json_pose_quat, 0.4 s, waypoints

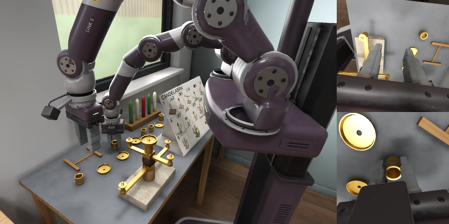R 528 -113 26, 0 1 -100, 98 19 0, 28. L 473 189 252, 0 0 -100, 88 -48 0, 40. Base. Camera 216 614 582, 8 -89 -44, -99 -12 5
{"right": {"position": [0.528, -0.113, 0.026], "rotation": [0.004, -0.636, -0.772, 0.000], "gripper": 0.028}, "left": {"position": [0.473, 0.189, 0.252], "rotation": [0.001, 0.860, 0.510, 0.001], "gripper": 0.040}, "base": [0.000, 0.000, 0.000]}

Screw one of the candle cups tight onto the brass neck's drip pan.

{"right": {"position": [0.497, -0.084, 0.097], "rotation": [0.002, -0.506, -0.863, -0.002], "gripper": 0.000}, "left": {"position": [0.472, 0.189, 0.252]}, "base": [0.000, 0.000, 0.001]}
